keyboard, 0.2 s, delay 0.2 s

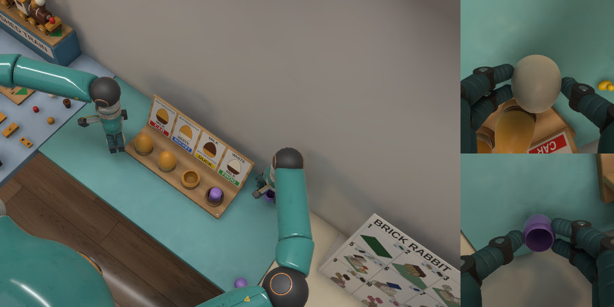R 268 1158 443, 4 100 3, -62 0 79, 26, tips 0 -22 145, 12 21 147, -12 21 146. L -181 1156 594, 0 100 0, -25 0 97, 43, tips 0 30 145, 12 -30 147, -12 -30 147. Base. Camera 1216, 12 89 44, 99 -13 0

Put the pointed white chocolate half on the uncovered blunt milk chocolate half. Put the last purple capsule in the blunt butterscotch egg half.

R> a2 r9 s11 q5 x15 L> d29 r11 s32 x15
